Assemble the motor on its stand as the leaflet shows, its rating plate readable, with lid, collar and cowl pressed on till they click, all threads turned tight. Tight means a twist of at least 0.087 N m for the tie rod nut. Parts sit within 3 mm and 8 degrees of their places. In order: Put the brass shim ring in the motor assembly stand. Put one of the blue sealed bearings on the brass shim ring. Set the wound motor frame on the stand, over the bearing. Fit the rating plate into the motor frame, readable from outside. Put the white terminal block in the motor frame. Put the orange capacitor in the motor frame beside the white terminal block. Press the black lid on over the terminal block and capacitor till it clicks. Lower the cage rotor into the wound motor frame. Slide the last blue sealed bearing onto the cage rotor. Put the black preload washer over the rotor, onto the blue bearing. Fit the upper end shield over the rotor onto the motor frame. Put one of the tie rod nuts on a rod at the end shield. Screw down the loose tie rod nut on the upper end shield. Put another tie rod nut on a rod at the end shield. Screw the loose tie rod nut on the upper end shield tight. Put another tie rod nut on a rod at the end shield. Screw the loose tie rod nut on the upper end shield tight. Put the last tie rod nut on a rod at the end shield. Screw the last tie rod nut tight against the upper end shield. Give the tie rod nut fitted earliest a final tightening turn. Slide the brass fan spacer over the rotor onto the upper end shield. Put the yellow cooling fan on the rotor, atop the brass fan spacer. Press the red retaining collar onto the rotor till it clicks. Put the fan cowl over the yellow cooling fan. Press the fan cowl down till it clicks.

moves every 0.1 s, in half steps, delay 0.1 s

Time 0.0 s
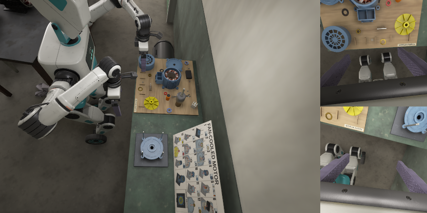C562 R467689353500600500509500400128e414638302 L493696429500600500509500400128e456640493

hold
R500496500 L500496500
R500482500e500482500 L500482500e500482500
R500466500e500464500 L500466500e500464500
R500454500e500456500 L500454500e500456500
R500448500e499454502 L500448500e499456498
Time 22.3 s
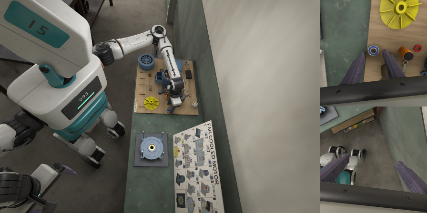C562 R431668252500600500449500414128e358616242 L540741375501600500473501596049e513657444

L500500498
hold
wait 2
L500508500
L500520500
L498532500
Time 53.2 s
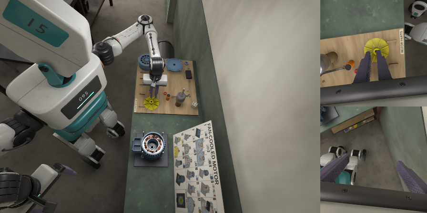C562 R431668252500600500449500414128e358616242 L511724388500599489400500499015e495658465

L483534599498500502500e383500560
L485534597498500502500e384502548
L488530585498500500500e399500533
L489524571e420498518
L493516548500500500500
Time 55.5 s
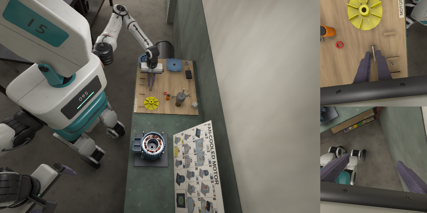C562 R431668252500600500449500414128e358616242 L507741418501599487400501500015e457657481

L500506500
hold
hold
L500500500500500500484
hold
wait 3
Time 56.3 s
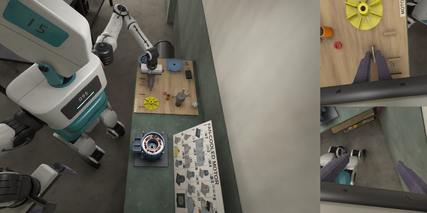C562 R431668252500600500449500414128e358616242 L507743418501599487400501500015e458657481

hold
hold
hold
L500488500
L500476498
L503458492
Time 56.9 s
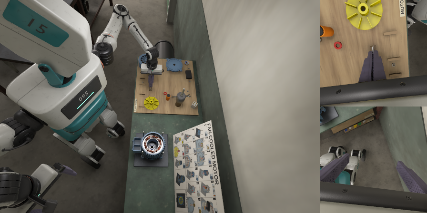C562 R431668252500600500449500414128e358616242 L507742418501599487400501500001e457657481

L503444480e508510499
L507440460
L510444439
L512454419
L513460407
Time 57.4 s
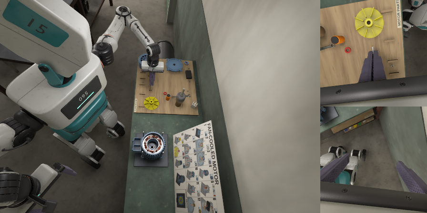C562 R430668252500600500449500414128e358616242 L509727410501599487400501500001e465659480

L511462403
L507464402
L501464404
L497462404
L493462403e582478420
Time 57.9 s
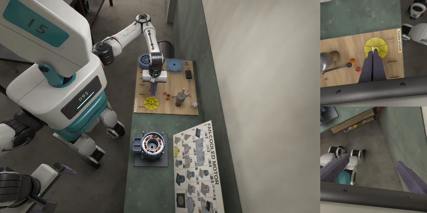C562 R431668252500600500449500414128e358616242 L511717383501599487400501500001e495658465

L489462403e574472413
L485462403498500500500
L481464404
L479462406
L473462406
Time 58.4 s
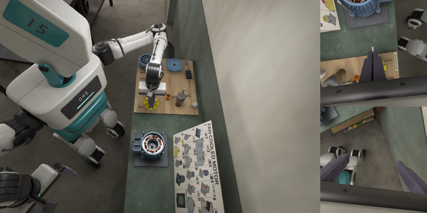C562 R431668252500600500449500414128e358616242 L508706356501599487400501500001e515651439

L467464407
L464470409e517468403
L462486411498500502500e509474406
L460502415
L458524419
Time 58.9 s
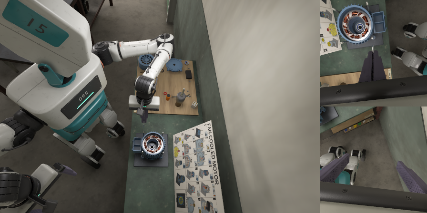C562 R431668252500600500449500414128e358615242 L500698333501599487400501500001e522643410

L457542425
L462548437
L469546452
L480534468
L489520483
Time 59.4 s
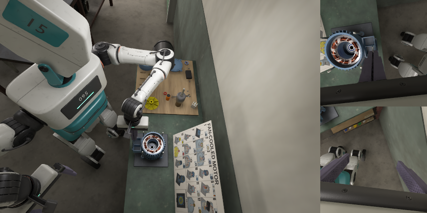C562 R430668252500600500449500414128e358616242 L488708312500599487400500500001e521647388

L495510492
hold
hold
hold
L500506502498500500500
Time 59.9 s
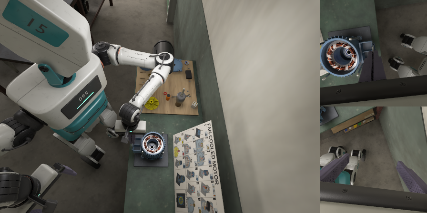C562 R431668252500600500449500414128e358616242 L486711309500599486400500500001e521648385

L500512504
L500520504
L500526502500500498500
L502524500e500502500
L502520500
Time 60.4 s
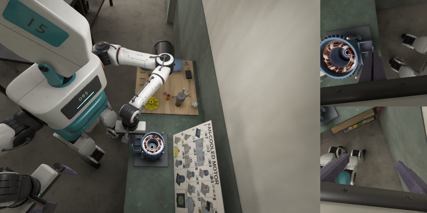C562 R431668252500600500449500414128e358616242 L486716310501599486400501500001e521650386

L502516500
L502514500
L502510500
L502508500
hold
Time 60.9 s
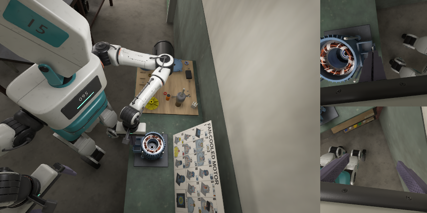C562 R430668252500600500449500414128e358616242 L486720310501599485400501500001e521652386

hold
hold
L502506500
L500512500
L500514500
L500512500
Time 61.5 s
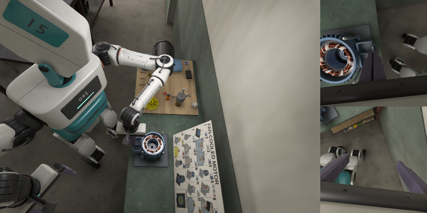C562 R430668252500600500449500414128e358616242 L486721310501599485400501500001e521653386

hold
L500502500
hold
hold
L500500500500500500511
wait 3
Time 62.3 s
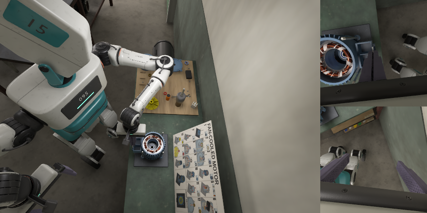C562 R431668252500600500449500414128e358616242 L486723310501599485400501500001e521653386

hold
hold
L500494500
L500484500
L502464502
L506444504
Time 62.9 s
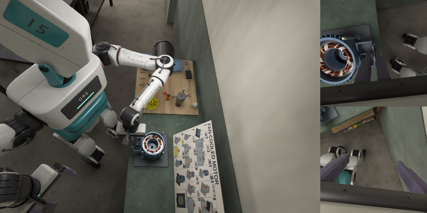C562 R431668252500600500449500414128e358616242 L486721310501599485400501500012e521653386

L517434511500496500500
L532436524498490500500
L551452540498484502531
L570474555498480502500e506490577
L580492562498478500533
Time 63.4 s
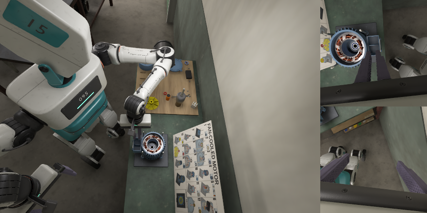C562 R430668252500600500449500414128e358616242 L492707314502599484400501494012e522646395

L584504564498476498500
L583516566498476500500
L584524564498476500500
L584528564498476498500
L584530564498476498500e483514571
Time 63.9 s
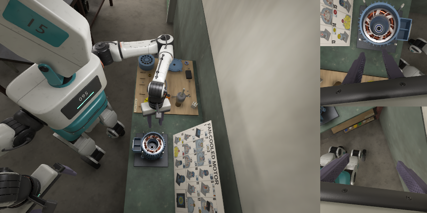C562 R431668252500600500449500414128e358616242 L517708333505598482405500470045e522650419

L582532564498476498500
L584530562498476498500
L584532562498476498500
L584532564498476498500
L582532564498476498500
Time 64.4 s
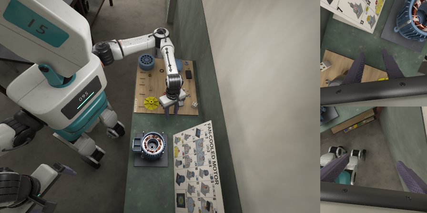C562 R431668252500600500449500414128e358616242 L540716351511598482414500449045e517655437

L582530564498476498500
L584530564498476498500e486506523
L584530564498476498500e489502519
L584530564498476496500
L582532564498476496500
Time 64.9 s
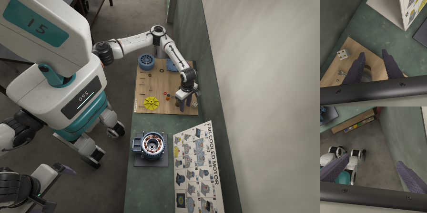C562 R431668252500600500449500414128e358616242 L563725369516597483428499431045e513658444

L576530560498478498500
L566524551498482498500
L549518538500486496500
L530510522500490496500
L513504511
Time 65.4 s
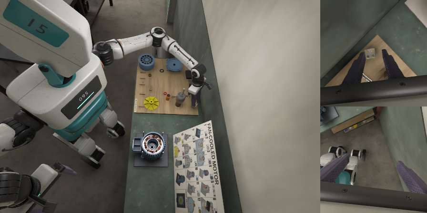C562 R431668252500600500449500414128e358616242 L582732384521597485442499418045e513661444

L506500502
L502500500
hold
hold
hold
L500508500
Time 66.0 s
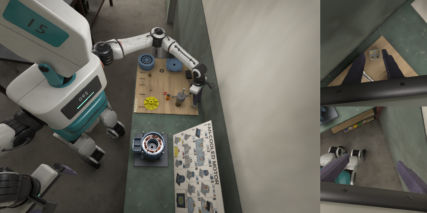C562 R431668252500600500449500414128e358616242 L584733386522596485444500417045e513661444

L500518498
L500530498
L500536498
L500530498
L498518500
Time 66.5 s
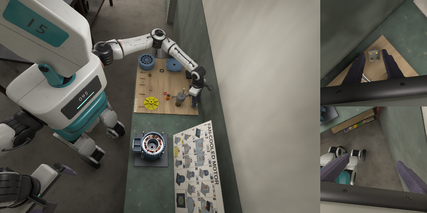C562 R431668252500600500449500414128e358616242 L584739385522596485444500417045e513663443

L500508500500498500500
L500502500
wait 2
L500500500500500500480
hold
L500500500
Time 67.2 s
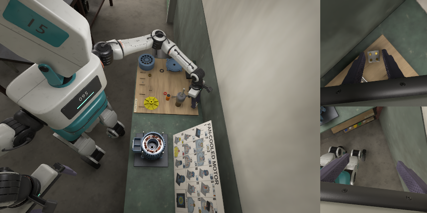C562 R431668252500600500449500414128e358616242 L584741385522597485445500417045e513664443

hold
hold
hold
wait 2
L498486500500502500500
L494470496500506500500e500482504
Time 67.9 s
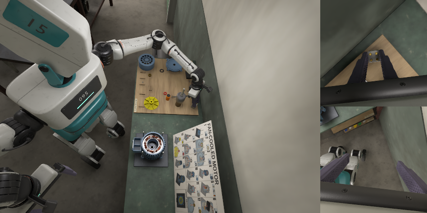C562 R431668252500600500449500414128e358616242 L584741385522597485444500417030e513664443

L479452480500518500500
L460442465500532500500
L436440447500550500500
L415442432500566502500
L401446421502574502500
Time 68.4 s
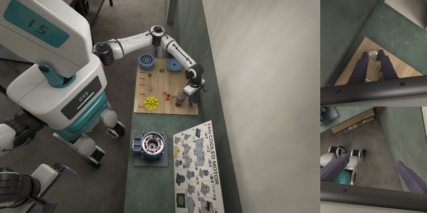C562 R431668252500600500449500414128e358616242 L573727376517596479421500438030e512660446

L396450416500580502500
L396452416500582502500e514484475
L396452418500580502500e521482461
L396454420500580500500e524482452
L396452420500580500500
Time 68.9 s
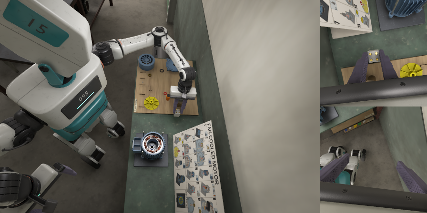C562 R431668252500600500449500414128e358616242 L544713353498597475401500510030e515656440

L396450420500580502500
L395452422500580502500
L397454424498580502500e521476409
L399456424498580502500
L399466424500580500500
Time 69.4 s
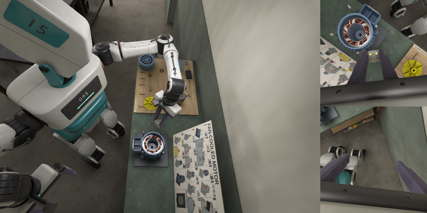C562 R431668252500600500449500414128e358616242 L515700332480597484437500577030e522651419

L401480427500578500500
L414506438500568500500
L433532451498554502500e492508423
L460548469498534502500
L481556485498516500500
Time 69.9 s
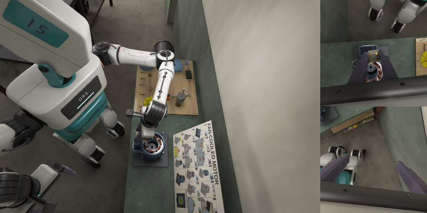C562 R430668252500600500449500414128e358616242 L492701315474597499495500600030e522649390

L492544493
L498528500500500500500
hold
L500504500
hold
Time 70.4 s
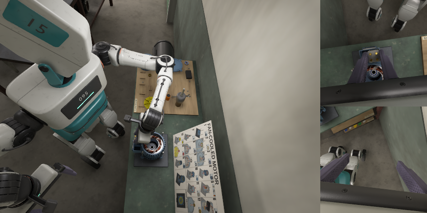C562 R431668252500600500449500414128e358616242 L491710314474597500499500600030e522654387

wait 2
L500506500
L502516502
L502526502502498498500
L500534500
L498544500
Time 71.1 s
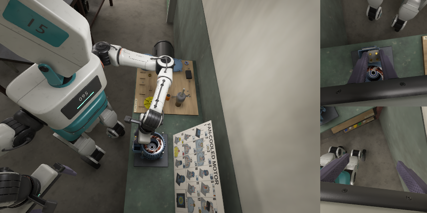C562 R431668252500600500449500414128e358616242 L491713314475597500499499600030e522655387

L500546500
L502534500
L502518500
L500508500
hold
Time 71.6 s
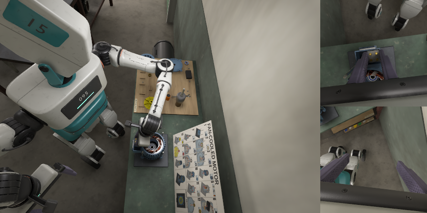C562 R431668252500600500449500414128e358616242 L491723314475597500498499600030e522661387

hold
L500500500500500500511
hold
hold
hold
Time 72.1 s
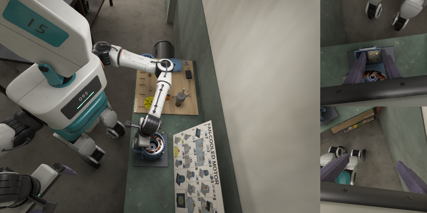C562 R431668252500600500449500414128e358616242 L491723314475597501498499600041e522661387

L500498500
L500484500
L500468502e502478504
L505448510500492500500e503466516
L514434523500480498500
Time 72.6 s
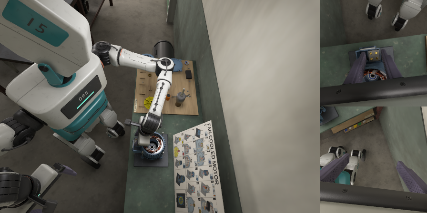C562 R431668252500600500449500414128e358615242 L491719314475597500498499600041e522659387

L529438548500460496500
L545452571502440494500
L558482590505424492500
L563508603505416492500e490496634
L566528609507412492500e478502633
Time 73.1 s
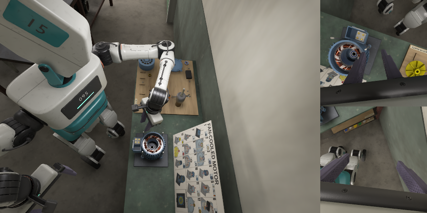C562 R431668252500600500449500414128e358616242 L502707332484598490447500585041e523651409

L566538609508410495500e469512620
L566542611510410497500e462516608
L566544613510410497500e455514597
L564544613510410497500
L564542613512412499500
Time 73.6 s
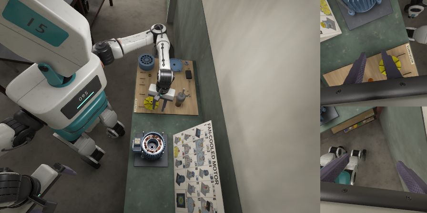C562 R431668252500600500449500414128e358616242 L519716360497599489403499522041e514654442

L564542613512412501500
L560544609510414503500
L549544594508426503500
L541540577508440503500
L526530550506460502500
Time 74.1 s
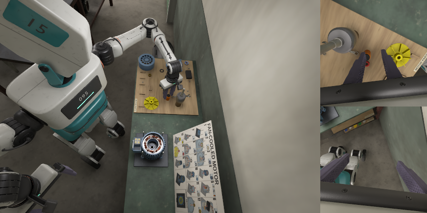C562 R431668252500600500449500414128e358616242 L536730392501600498420499440041e501659459

L514520525504480500500
L505510508
L502502502500498500500
L500500500500500500500
hold
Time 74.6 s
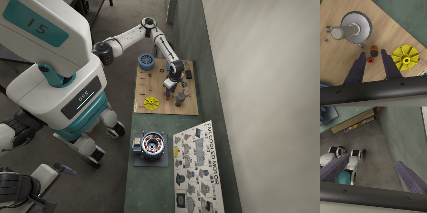C562 R431668252500600500449500414128e358616242 L539733398500600500430500428041e499660461

hold
hold
L500508498
L500516498
L500526500
L500534500
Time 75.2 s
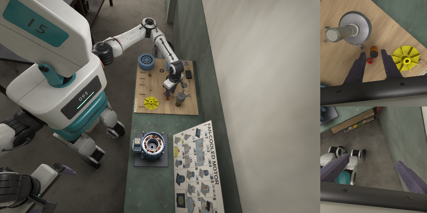C562 R431668252500600500449500414128e358616242 L539735397500600500430500429041e500660460

L500528500
L500516500
L500508500
hold
hold
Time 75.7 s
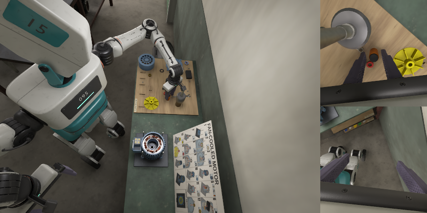C562 R431668252500600500449500414128e358616242 L539741397500600500430500429041e500661460

hold
L500498500500500500479
hold
L500500500
hold
hold
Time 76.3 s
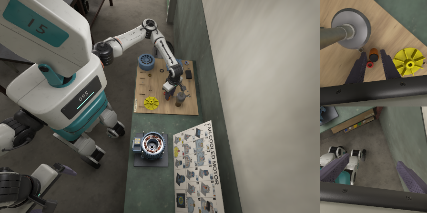C562 R431668252500600500449500414128e358616242 L539741397500600500430500429028e500661460

hold
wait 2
L500490500
L498476498
L493458485500506500500
L486446473500512500500
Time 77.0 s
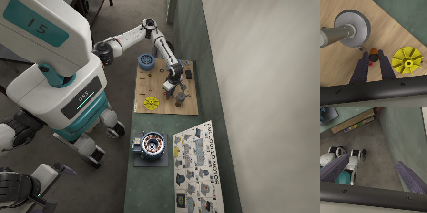C562 R431668252500600500449500414128e358616242 L539737397500600500429500429026e500661460

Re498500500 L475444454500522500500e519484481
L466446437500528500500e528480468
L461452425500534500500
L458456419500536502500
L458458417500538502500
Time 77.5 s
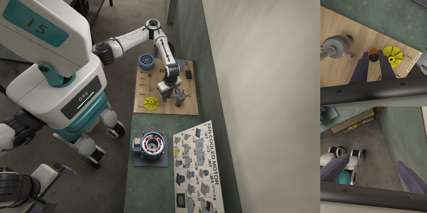C562 R430668252500600500449500414128e358616242 L531723381501600500414501449026e506657454

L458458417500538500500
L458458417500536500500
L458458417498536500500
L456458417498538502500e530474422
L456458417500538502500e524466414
